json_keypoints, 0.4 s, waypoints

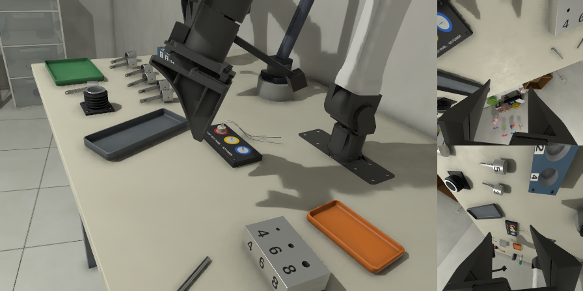R 209 -56 953, 30 44 -84, -91 -12 -39, 75. L 375 288 915, 39 -4 -92, 59 78 22, 75. Camera 596 671 1143, -47 -72 -51, -86 50 9
{"right": {"points": [172.1, -109.2, 1054.2, 251.8, -50.2, 971.6, 165.2, -61.6, 934.4]}, "left": {"points": [327.8, 292.7, 1025.1, 403.0, 325.0, 925.4, 346.9, 251.3, 904.4]}}

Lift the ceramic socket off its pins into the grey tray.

{"left": {"points": [278.1, 231.5, 1018.7, 362.5, 256.5, 926.6, 320.6, 183.6, 908.5]}}
